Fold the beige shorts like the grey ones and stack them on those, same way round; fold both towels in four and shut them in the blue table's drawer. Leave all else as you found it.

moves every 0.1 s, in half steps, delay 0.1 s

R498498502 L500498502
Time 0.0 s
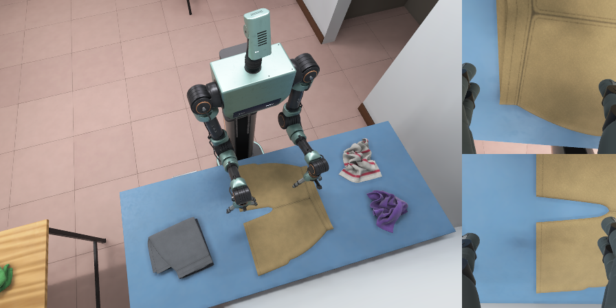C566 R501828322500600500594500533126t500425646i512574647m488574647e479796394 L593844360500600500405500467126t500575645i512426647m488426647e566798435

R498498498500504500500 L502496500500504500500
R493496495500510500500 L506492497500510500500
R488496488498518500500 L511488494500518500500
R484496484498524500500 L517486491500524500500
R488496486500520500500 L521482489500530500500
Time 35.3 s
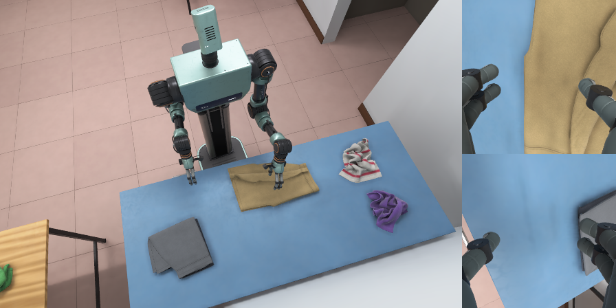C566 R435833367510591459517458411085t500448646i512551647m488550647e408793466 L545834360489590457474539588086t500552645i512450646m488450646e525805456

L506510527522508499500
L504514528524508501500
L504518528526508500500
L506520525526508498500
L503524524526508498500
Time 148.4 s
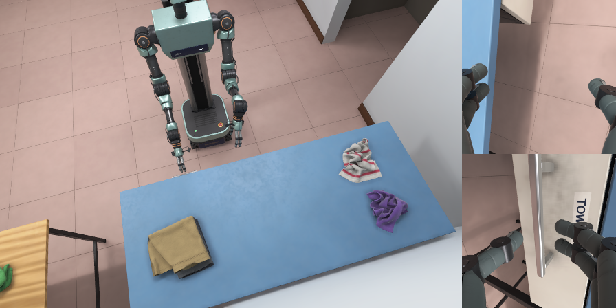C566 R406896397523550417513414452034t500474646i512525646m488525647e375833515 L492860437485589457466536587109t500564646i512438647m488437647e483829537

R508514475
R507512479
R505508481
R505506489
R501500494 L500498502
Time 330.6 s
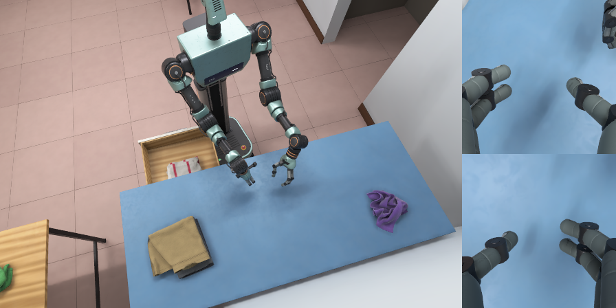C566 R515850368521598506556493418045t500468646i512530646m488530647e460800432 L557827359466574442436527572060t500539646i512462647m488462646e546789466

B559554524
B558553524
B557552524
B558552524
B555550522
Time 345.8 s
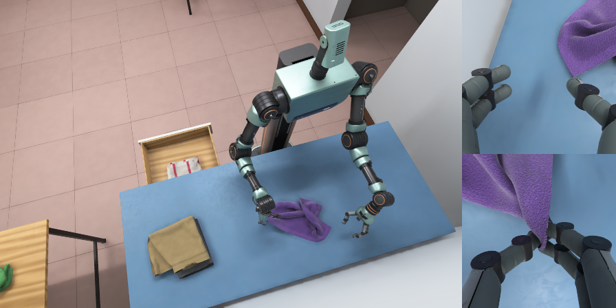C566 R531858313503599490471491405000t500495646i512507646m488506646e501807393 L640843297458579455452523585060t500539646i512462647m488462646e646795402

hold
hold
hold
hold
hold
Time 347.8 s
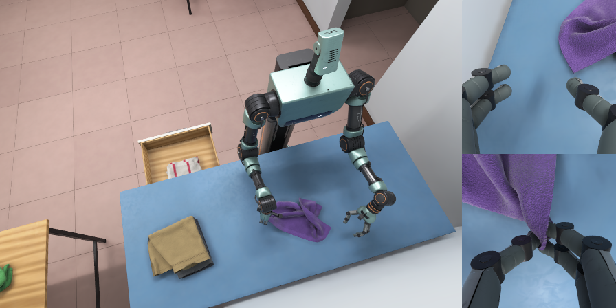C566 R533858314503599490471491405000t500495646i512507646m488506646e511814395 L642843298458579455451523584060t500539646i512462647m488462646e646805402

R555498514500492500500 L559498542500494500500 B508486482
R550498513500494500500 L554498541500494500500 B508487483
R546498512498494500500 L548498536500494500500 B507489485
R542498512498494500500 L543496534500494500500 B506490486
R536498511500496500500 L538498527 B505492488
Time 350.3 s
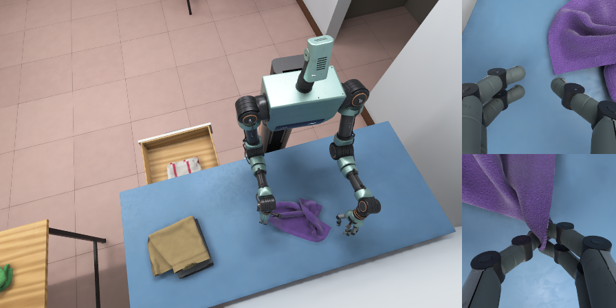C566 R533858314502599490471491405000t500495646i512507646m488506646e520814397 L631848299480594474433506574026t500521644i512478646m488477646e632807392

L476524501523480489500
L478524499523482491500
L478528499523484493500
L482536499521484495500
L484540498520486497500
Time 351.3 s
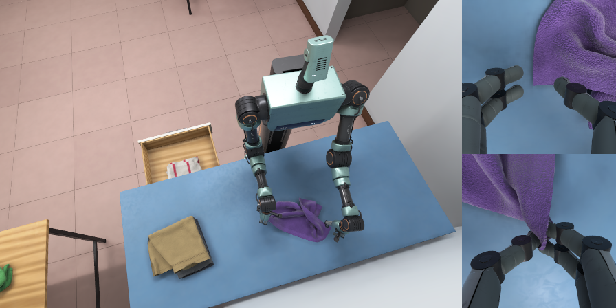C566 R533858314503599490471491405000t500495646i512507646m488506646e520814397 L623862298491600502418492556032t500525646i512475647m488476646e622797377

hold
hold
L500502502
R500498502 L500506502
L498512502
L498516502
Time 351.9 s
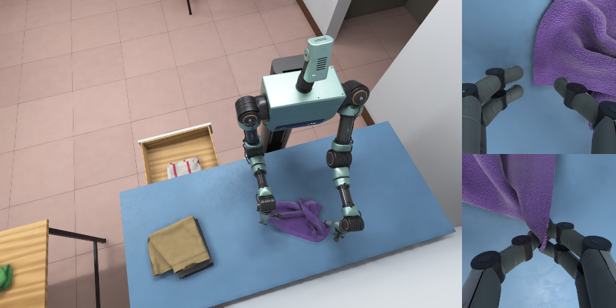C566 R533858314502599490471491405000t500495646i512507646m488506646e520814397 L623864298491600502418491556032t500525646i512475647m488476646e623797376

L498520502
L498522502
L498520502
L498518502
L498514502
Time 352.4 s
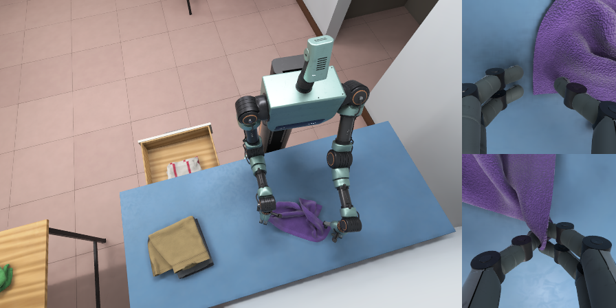C566 R533858314503599490471491405000t500495646i512507646m488506646e520814397 L623869298491600502418491556032t500525646i512475647m488476646e623797376

L498510502
hold
hold
L499502504t500496500i500504500m500503501
L497502507t500495500i500505500
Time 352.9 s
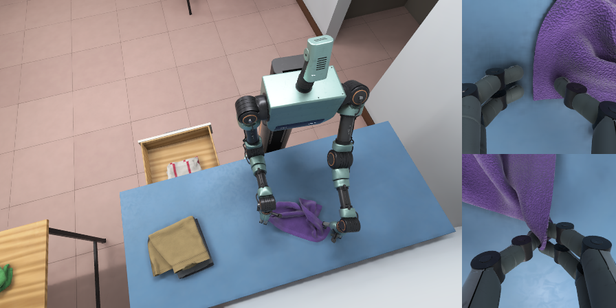C566 R533858314503599490471491405000t500495646i512507646m488506646e520814397 L623871298491600502418492556032t500525646i512476647m488476646e623796375

L495502507t500495500i500505500m500504501
L493504509t500495500i500505500m500505500
L493504509t500495500i500505500m500505500
L493502509t500495500i500505500m500505500
L493502507t500495500i500505500m500504500
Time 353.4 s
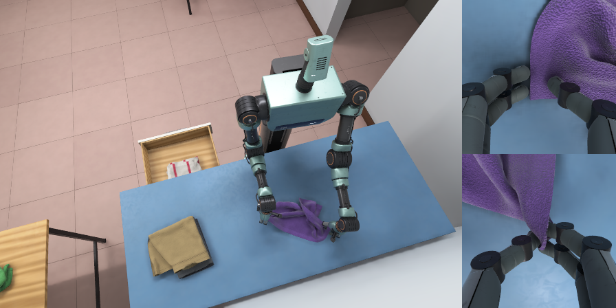C566 R533858314503599490471491405000t500495646i512507646m488506646e520814397 L622871299491600502418492556018t500517646i512483647m488482646e622797376

L495502507t500495500i500505500m500504500
L495502507t500495500i500505500m500504500
L495502507t500495500i500505500m500504501
L495502507t500495500i500505500m500504500
L495502507t500494500i500506500m500505500
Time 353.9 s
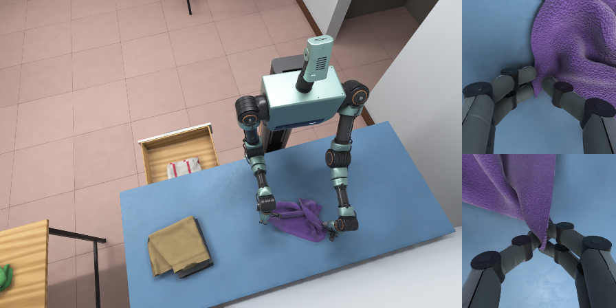C566 R533858314503599490471491405000t500495646i512507646m488506646e520814397 L620871300491600502418492556005t500510646i512490647m488487647e621798377

L495502507t500494500i500506500m500505500
L497502507t500499500i500507500m500506500
L497504507t500500499i500508499m500507499
Lm500508499
Lm500508499
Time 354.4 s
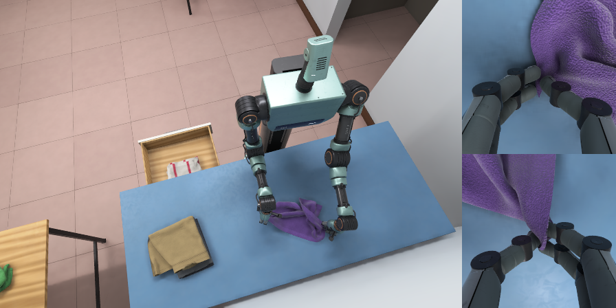C566 R533858314503599490471491405000t500495646i512507646m488506646e520814397 L620871300491600502418492556001t500510646i512494648m488491648e621798377

Li500504498m500508499
Lt500492497i500508497m500506497
Lt500481491i500516492m500514493
Lt500472484i500523487m500521488
Lt500471482i500525485m500521487
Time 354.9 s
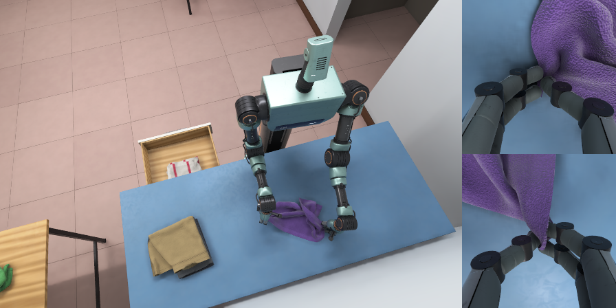C566 R533858314503599490471491405000t500495646i512507646m488506646e520814397 L620871301491600502418492556000t500504643i512500646m488500645e621798378

Lt500478486i500521487m500516490
Li500518489
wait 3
L500496502t500482489i500515491m500513492
L500492502498502500500t500496496i500501497m500500498
L498488502496502501500t500515502i500486501m500484502
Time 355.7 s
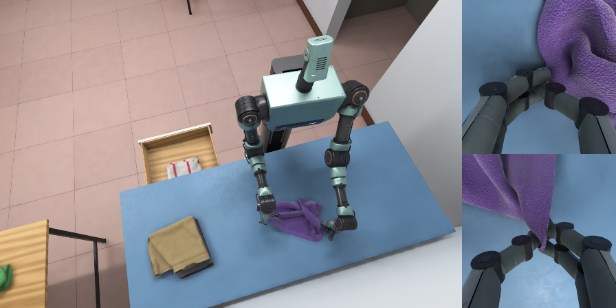C566 R533858314503599490471491405000t500495646i512507646m488506646e520814397 L620871301491600502418492556000t500502642i512504644m488501644e621799378

L498482502496502499500t500524503i500472502m500479502
L498480502496502499500t500524504
L498480502496504499500i500482501m500485501
L498482502494504499500m500491501
L500482502494504499500
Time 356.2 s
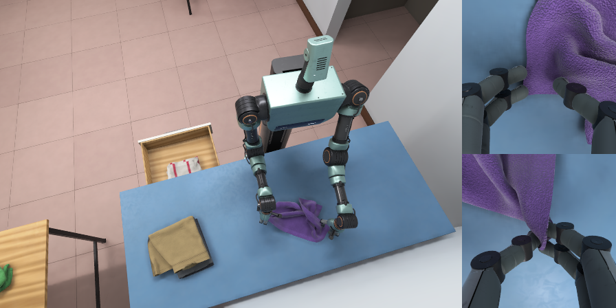C566 R533858314503599490471491405000t500495646i512507646m488506646e520814397 L619868301492600499419494558030t500525645i512477646m488479646e619800380

L501484504496504501500
L498484502496504501500
L498486502496504499500
L498488502496504499500
L498490502496504501500
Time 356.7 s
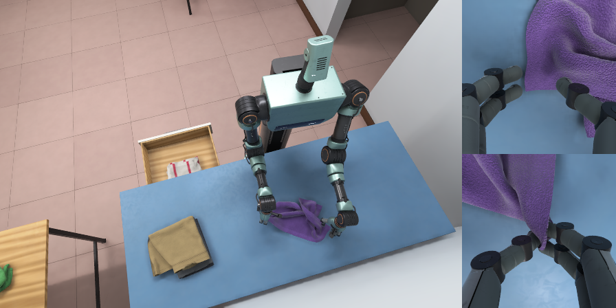C566 R533858314503599490471491405000t500495646i512507646m488506646e520814397 L619864300492600495421497561036t500527645i512474646m488474647e618802383

L498492502498504500500
hold
L500496502
hold
hold
hold
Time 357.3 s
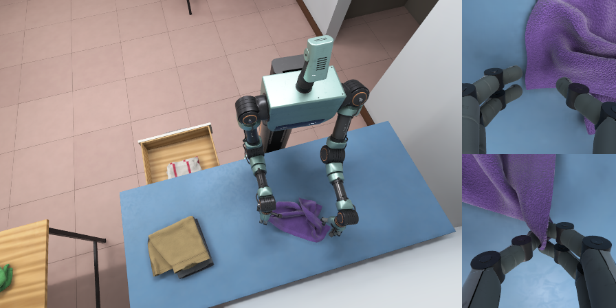C566 R533858314503599490471491405000t500495646i512507646m488506646e520814397 L619863301492599493422498563036t500527645i512474646m488474647e618802384

hold
L498498502
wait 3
L502502502
L506508501500502498500
L512514498502504498500
L512516498502506498500
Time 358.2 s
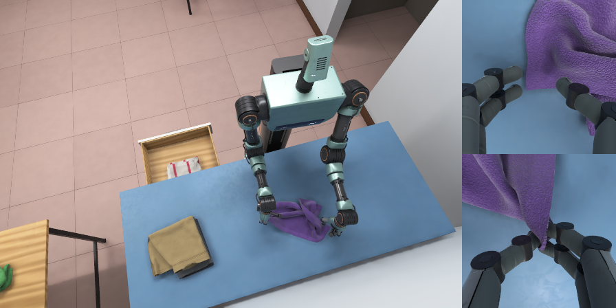C566 R533858314503599490471491405000t500495646i512507646m488506646e520814397 L620864301493600494423499564036t500527645i512474646m488474647e618802384

L510520499502506498500
L506522501502506498500
L504522499
L500520502
L500518502500500500500
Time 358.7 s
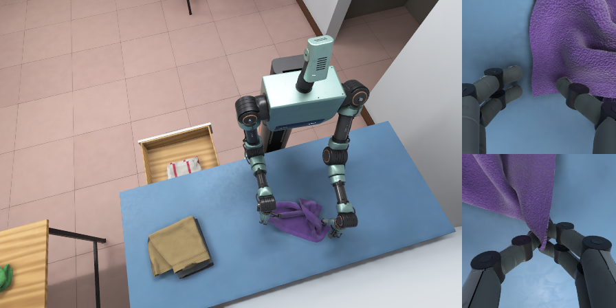C566 R533858314503599490471491405000t500495646i512507646m488506646e520814397 L621870300494600496426499567036t500527645i512474646m488474647e620801381

L500512502
L500506502
hold
hold
L499506504t500497500i500503500m500503500
L497506507t500496500i500504500m500504500
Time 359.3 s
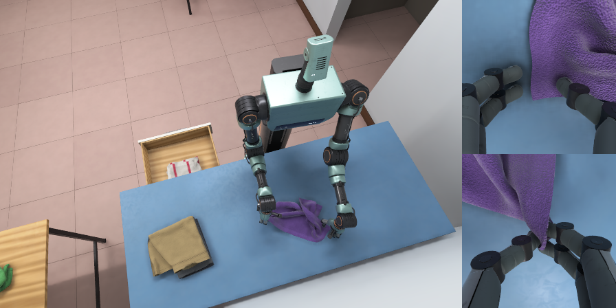C566 R533858314503599490471491405000t500495646i512507646m488506646e520814397 L622871300494600496426499567036t500528645i512474646m488475646e620800381

hold
L495506507t500496500i500504500m500504500
L495506509t500496501i500504501m500504501
hold
L497506508t500496500i500504500m500504500
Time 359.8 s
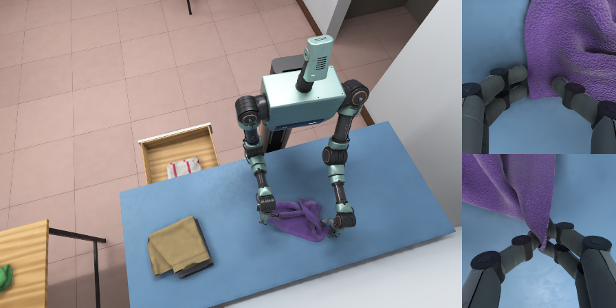C566 R533858314503599490471491405000t500495646i512507646m488506646e520814397 L621871300494600496426499567025t500522645i512480647m488480646e620801381

L497508508t500495500i500506500m500505500
L495508509t500495500m500505500
Lt500496500i500505500m500505500
L497508507t500496500i500506500m500505500
L497508507t500496500i500506500m500505500
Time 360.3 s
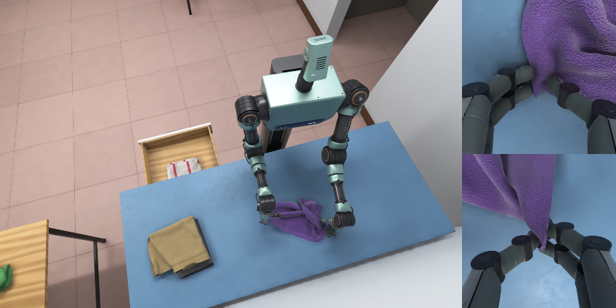C566 R532858314503599490471491405000t500495646i512507646m488506646e520814397 L620871301494600496426498567013t500516645i512488647m488486646e619801382

L497508508t500496500i500506499m500505500
L497508508t500496500i500506499m500505500
L497508508t500496501i500506500m500505501
L497508508t500501501m500505500
Li500506500m500506500
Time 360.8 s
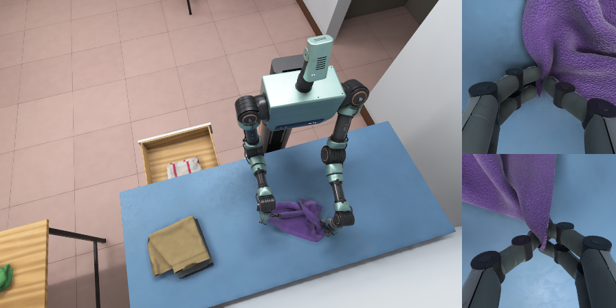C566 R532858314503599490471491405000t500495646i512507646m488506646e520814397 L619871302494600495426499567003t500513646i512494648m488491647e618802383

Li500506499m500507499
Lm500507499
Lt500498499m500502499
Lt500488495i500511494m500509495
Lt500478489i500519490m500517491
Lt500471484i500524486m500523487
Lt500472485
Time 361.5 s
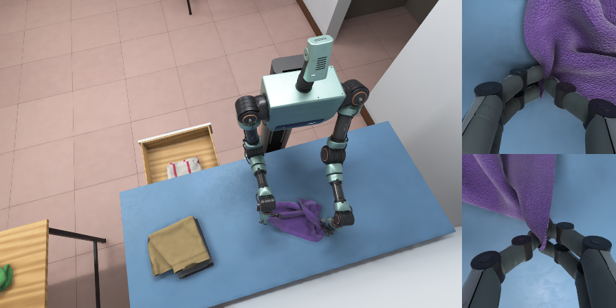C566 R533858314503599490471491405000t500495646i512507646m488506646e520814397 L619871302494600495426499567000t500513645i512497647m488495646e618802383

Lm500522488
hold
L499506506
R500496500500498498500 L503500506502502502500
R500492500500496498500 L507490505503504504500
R498488498499494496500 L514478502501504506500
R498484498499492494500 L518466499499506508500
R497480496499492494500 L520460501499508508500
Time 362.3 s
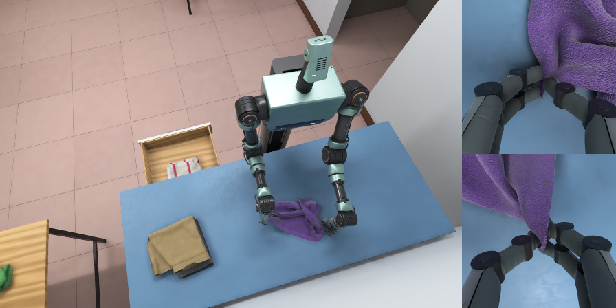C566 R532856313506599490475492404000t500495646i512507646m488506646e517814396 L621868302490599497428495569000t500513645i512497647m488495646e621802383

R499478494499490494500 L521456505499510506500
R499478490495490495500 L521454507494514503500
R500476488491490495500 L522454509488518500500
R500474488490490497500 L520456511486518498500
R502472486490488497500 L522456513485518496500
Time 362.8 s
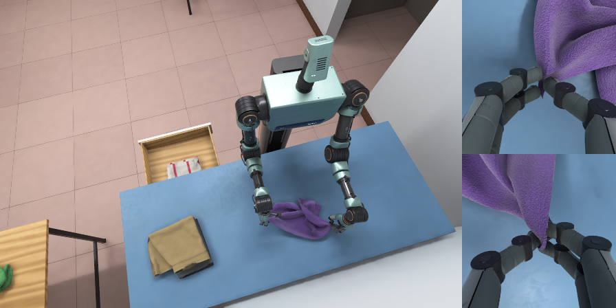C566 R532850310511598486483488402000t500495646i512507646m488506646e514814394 L627857303487599491438499578000t500513645i512497647m488495646e624805387

R501472482490488497500 L520456511485518496500
R503470479489490495500 L520458511486518498500
R503470479489490495500 L518456512486518498500
R501468482490490497500 L516456512485518496500
R502466484488490500500 L516454512485518492500
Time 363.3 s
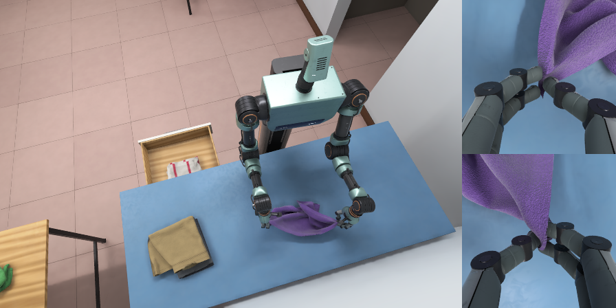C566 R533844305515597479491480402000t500495646i512507646m488506646e513814392 L631847305488597481450510586000t500513645i512497647m488495646e626808392

R502466484486490500500 L512456512483516492500
R504466483484490500500 L510456513483516492500
R501462482484490500500 L510458515482516490500
R503460481484488500500 L510456517480516491500
R501460482486488500500 L509458517480516491500
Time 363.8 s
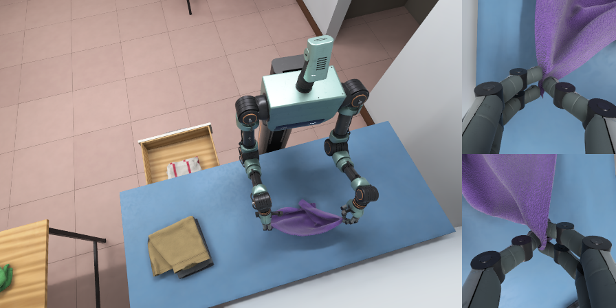C566 R534835300518593468500468405000t500495646i512507646m488505646e512814390 L634835308492594468464527589000t500513645i512497647m488495646e627810399

R502462484486490500500 L507460517483514492500
R502464486488492500500 L504462516485514492500
R502468488490494499500 L502468514487512494500
R503476492492494499500 L501476510489508495500
R501486496 L501488506
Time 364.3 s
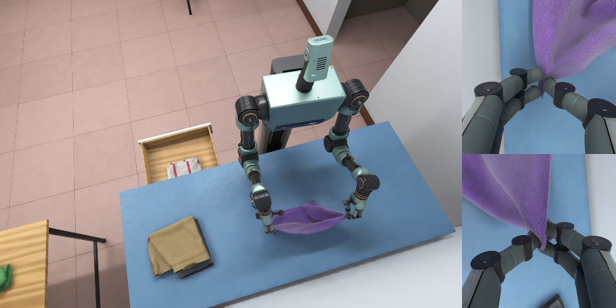C566 R535826295521589460507458409000t500495646i512507646m488505646e512813387 L636826311493589456477542588000t500513645i512497647m488495646e628813405

hold
hold
hold
hold
hold
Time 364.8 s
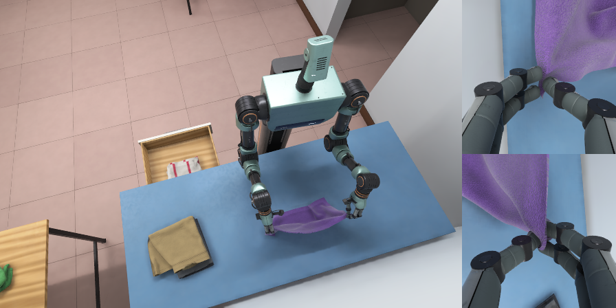C566 R535825295521589459508457410000t500495646i512507646m488505646e511813387 L636825311493589455478543588000t500513645i512497647m488495646e628813406

R498498502
hold
hold
hold
L500496502
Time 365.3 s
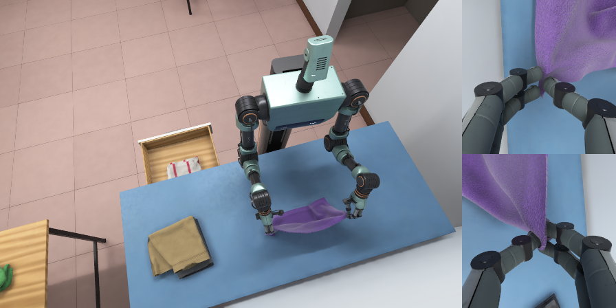C566 R535825295521589459508457410000t500495646i512507646m488505646e511813387 L636825312493589455478543588000t500513645i512497647m488495646e628813406

R498490502e500492500 L500490502e500492498
R498478502e500478500 L500476502e500478498
R500462502e500464500 L500462502e500464498
R500450502e501456496 L498450502e499456496
R500442502e501454494 L501444504e501454494
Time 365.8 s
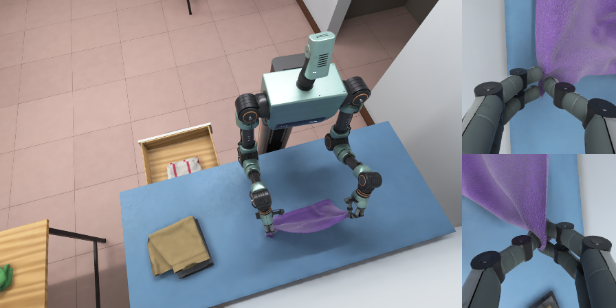C566 R535818295521589459508457410000t500495646i512507646m488505646e511807386 L636818311493589455478543587000t500513645i512497647m488495646e628807406

R500444502e501454494 L500444502e501454494
R498450502e500454498 L500450502e501454496
R498456502e500456500 L498456502e498456500
R498456502e500456500 L498456502e500456500
R501454504e502456500 L500454502e500456498
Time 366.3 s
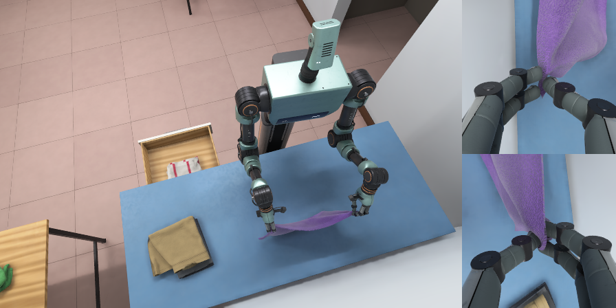C566 R535807295521589459508457410000t500495646i512507646m488505646e511797386 L636807311493589455478543588000t500513645i512497647m488495646e628797405

R501454504e502454500 L500452502e502454498
R500456502e500456500 L501456504e500456500
R500456502e500456500 L501456504e500456500
R498462502e500456502 L500462502e500458502
R498476502e499466506 L500476502e499466504
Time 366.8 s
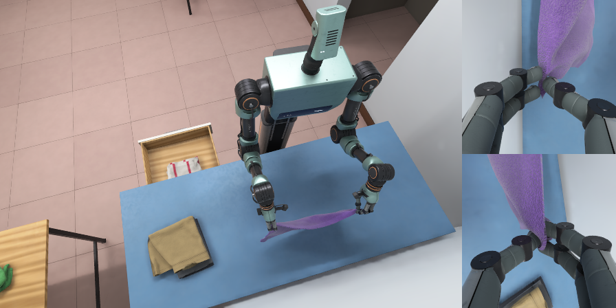C566 R535795295521589459508457410000t500495646i512507646m488505646e511784386 L636795311493589455478543587000t500513645i512497647m488495646e628784405

hold
R500496502
hold
hold
hold
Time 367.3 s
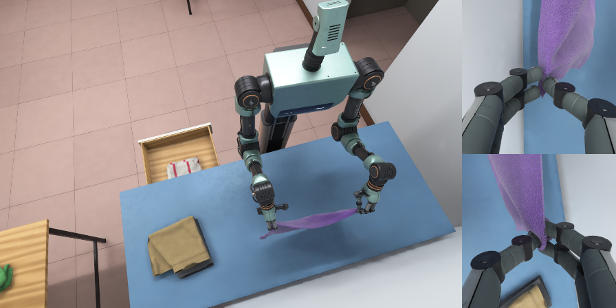C566 R535794295521589459508457410000t500495646i512507646m488505646e511782387 L636794311493589455478543588000t500513645i512497647m488495646e628782406

hold
hold
hold
hold
hold
